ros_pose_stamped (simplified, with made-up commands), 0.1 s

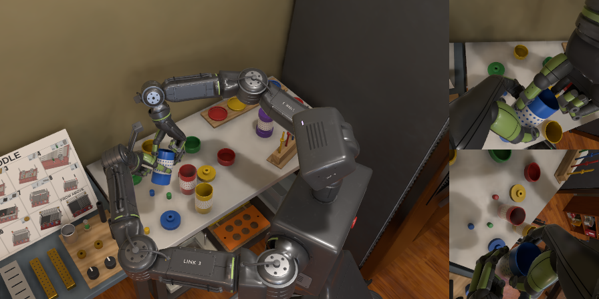R 517 -33 1063, -15 66 -74, -49 -70 -53, 52, tips 16 9 124, 24 76 125, 5 76 125, -10 43 56, -22 42 51. L 518 -13 1046, -62 -47 -63, -78 37 50, 57, tips 15 -8 125, 23 -80 125, 6 -80 125, -10 -40 66, -21 -39 60. Base. Camera -28 694 2148, 28 -60 -75, -88 -48 5
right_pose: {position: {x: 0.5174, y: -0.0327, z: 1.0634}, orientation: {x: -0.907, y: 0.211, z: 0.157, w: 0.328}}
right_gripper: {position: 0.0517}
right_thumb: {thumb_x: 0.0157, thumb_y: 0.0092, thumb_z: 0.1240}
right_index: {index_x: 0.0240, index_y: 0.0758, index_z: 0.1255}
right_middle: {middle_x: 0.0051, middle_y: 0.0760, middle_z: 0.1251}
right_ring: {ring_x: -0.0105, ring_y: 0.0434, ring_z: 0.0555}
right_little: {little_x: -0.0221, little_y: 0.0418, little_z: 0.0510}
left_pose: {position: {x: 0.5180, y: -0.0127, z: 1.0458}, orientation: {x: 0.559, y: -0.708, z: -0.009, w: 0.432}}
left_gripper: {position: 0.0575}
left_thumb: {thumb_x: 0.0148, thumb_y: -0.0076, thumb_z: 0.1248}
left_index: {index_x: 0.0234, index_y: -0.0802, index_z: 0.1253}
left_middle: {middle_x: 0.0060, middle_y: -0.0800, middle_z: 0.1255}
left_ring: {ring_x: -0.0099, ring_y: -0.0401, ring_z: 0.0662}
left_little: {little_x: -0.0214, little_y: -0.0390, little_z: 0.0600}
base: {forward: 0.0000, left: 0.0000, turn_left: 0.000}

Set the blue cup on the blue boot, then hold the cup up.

right_pose: {position: {x: 0.5178, y: -0.0331, z: 1.0633}, orientation: {x: -0.908, y: 0.207, z: 0.159, w: 0.327}}
right_gripper: {position: 0.0516}
right_thumb: {thumb_x: 0.0157, thumb_y: 0.0071, thumb_z: 0.1240}
right_index: {index_x: 0.0239, index_y: 0.0779, index_z: 0.1255}
right_middle: {middle_x: 0.0052, middle_y: 0.0780, middle_z: 0.1251}
right_ring: {ring_x: -0.0107, ring_y: 0.0428, ring_z: 0.0557}
right_little: {little_x: -0.0214, little_y: 0.0413, little_z: 0.0514}
left_pose: {position: {x: 0.5177, y: -0.0128, z: 1.0460}, orientation: {x: 0.559, y: -0.708, z: -0.009, w: 0.432}}
left_gripper: {position: 0.0213}
left_thumb: {thumb_x: 0.0173, thumb_y: -0.0426, thumb_z: 0.1168}
left_index: {index_x: 0.0219, index_y: -0.0631, index_z: 0.1223}
left_middle: {middle_x: 0.0060, middle_y: -0.0657, middle_z: 0.1210}
left_ring: {ring_x: -0.0099, ring_y: -0.0401, ring_z: 0.0637}
left_little: {little_x: -0.0214, little_y: -0.0391, little_z: 0.0580}
